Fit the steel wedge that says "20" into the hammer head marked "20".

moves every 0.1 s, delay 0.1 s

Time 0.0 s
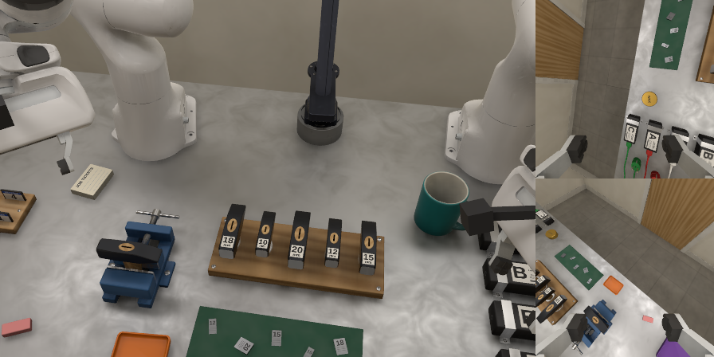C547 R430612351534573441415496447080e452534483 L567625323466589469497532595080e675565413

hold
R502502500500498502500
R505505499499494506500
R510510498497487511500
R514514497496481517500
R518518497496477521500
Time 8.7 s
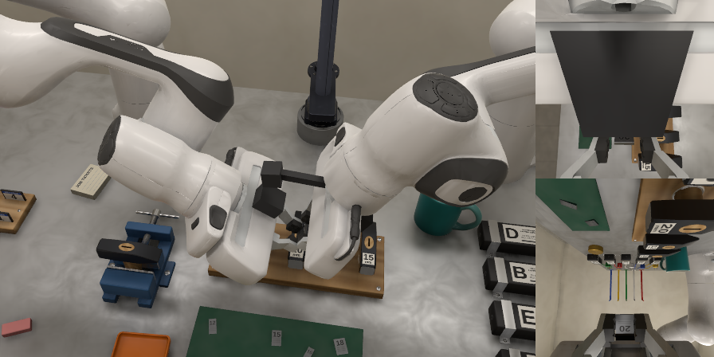C547 R511651363584553488514500599019e384575410 L513648362454588507514500599032e645570381

L500500500500500500467
hold
hold
hold
hold
hold
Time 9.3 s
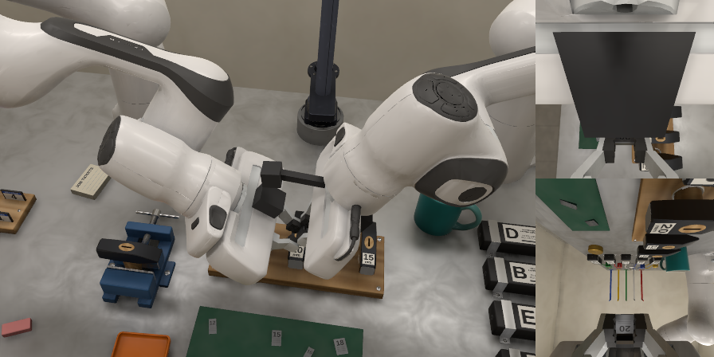C547 R511651363584553488514500599019e384575410 L513648362454588507514500599019e645570381

hold
hold
R500500500500500500515
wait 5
R498500500
R494500501
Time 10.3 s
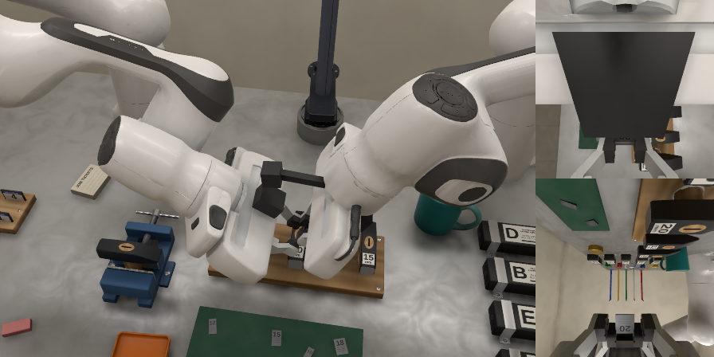C547 R511651363584553488514500599034e384575410 L513648362454588507514500599019e645570381

R488500502
R481500502
R474499502501500502500 L500502503499500498500
R468498501501500504500 L500505508499501495500
R466496499501500506500 L500511516498501490500
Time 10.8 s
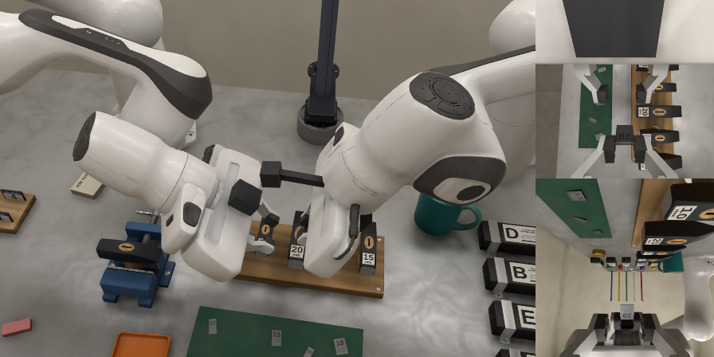C547 R501651364583555488515500599034e378575418 L513649363456589506514500599019e644569382

R464494497501500509500 L501517524498500483500
R464493497502500511500 L501522531497500479500
R464493496502500511500 L502524534496501477500
R467493495502499510500 L502526531496501479500
R472494496502499508500e505484525 L501527522497500485500
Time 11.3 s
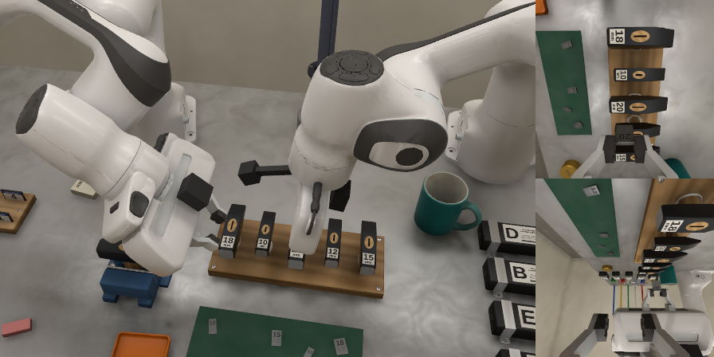C547 R481648362572569489515500599034e375563438 L513660378489599502515500599019e628559384

R479496497501500506500e506487518 L500525512499500492500
R486497498501500505500e504492512 L500519505
R492498499500500503500 L500511501
R497499499 L500504500
hold
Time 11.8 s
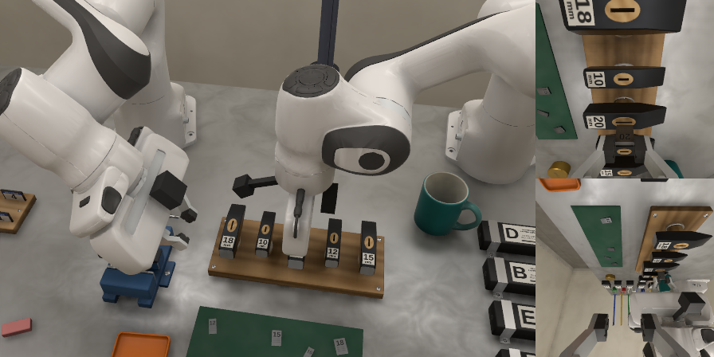C547 R473646361565575490515500599034e377558447 L513670383500600500515500599019e616560382

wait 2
R500500500
L500501500
L500503500
L500504499
L500505499500500501500
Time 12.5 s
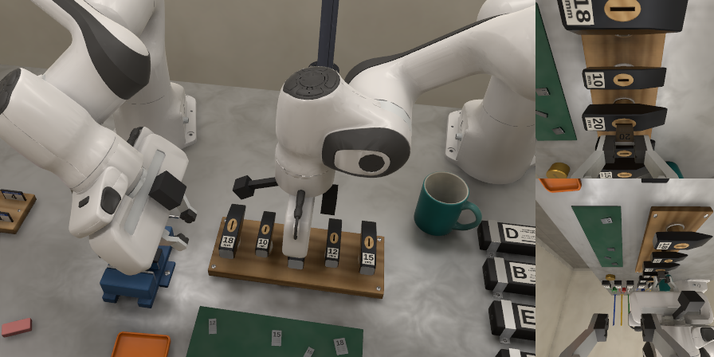C547 R473646361565575490514500599034e377558447 L513671383500600500515500599019e616560382

L500505500
L500505501
L501507501
L501508501
L501508501
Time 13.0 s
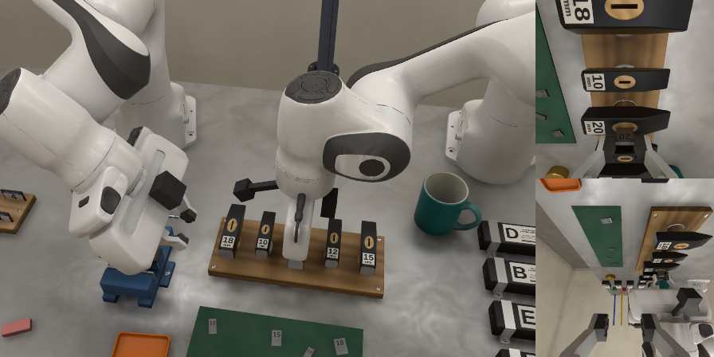C547 R473646361565575490514500599034e377558447 L513673383499600500515500599019e616561381

L502508501
L502508501
L502509501
L502509501
L502509501
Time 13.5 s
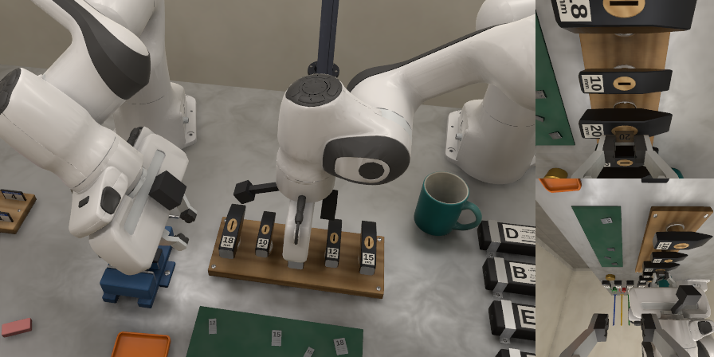C547 R473646361565575490514500599034e377558447 L513674383498600500515500599019e615562381

hold
hold
L501506501
L501503501
L500500500
L500498500
L500497500
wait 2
L499497500500500500514
hold
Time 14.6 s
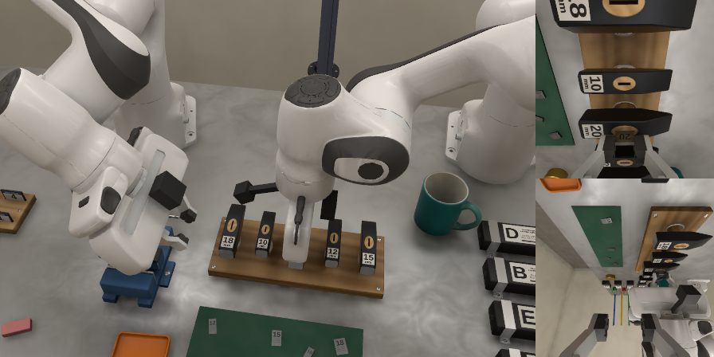C547 R473646361565575490514500599034e377558447 L513674383499600500515500599019e615562380

hold
hold
L501497500500500500540
L501492500500500500540
L500483500500500500533
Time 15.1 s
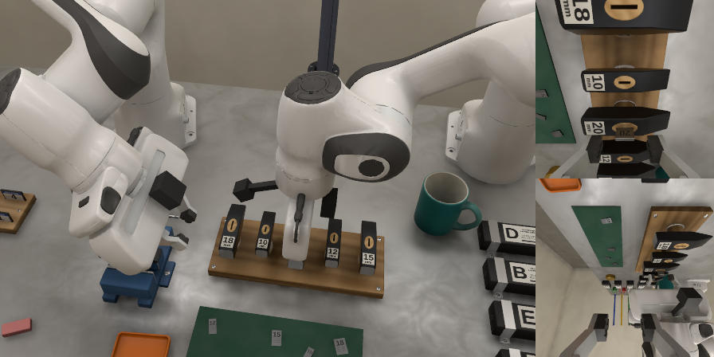C547 R473646361565575490514500599034e377558447 L513672383499600500515500599054e616561381

L500474500
L501466499e512485514
L501460500
L500459500
L500462500
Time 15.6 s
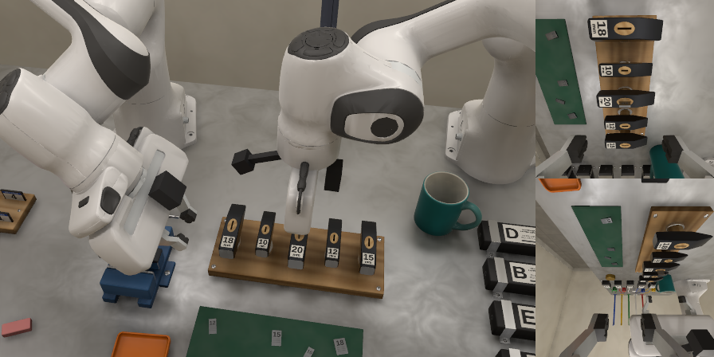C547 R473646361565575490514500599034e377558447 L514655383498600500515500599080e622555387

L500469500
L500478500
L500488499
L500496499
hold
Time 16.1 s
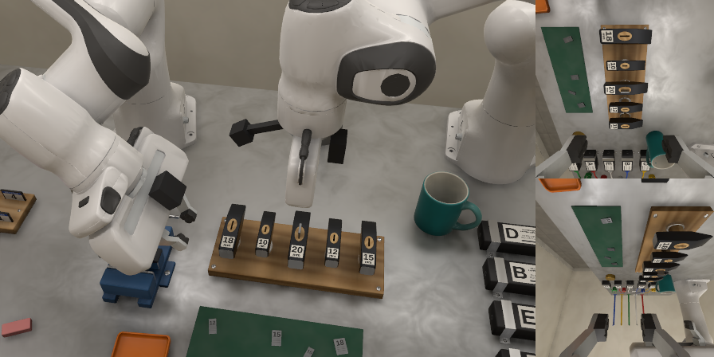C547 R473646361565575490514500599034e377558447 L514642383498600500515500599080e627552391

hold
hold
hold
hold
hold
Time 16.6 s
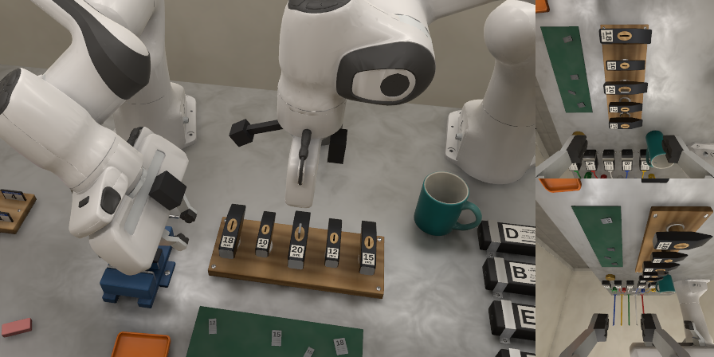C547 R473646361565575490514500599034e377558447 L514642383499600500515500599080e627552391

hold
hold
hold
hold
hold
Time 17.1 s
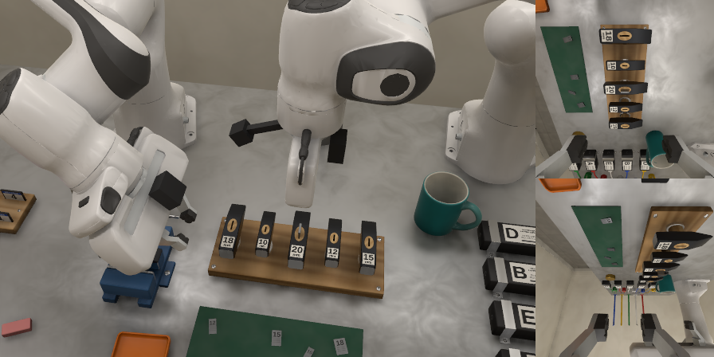C547 R473646361565575490514500599034e377558447 L514642383499600500515500599080e627552391

done
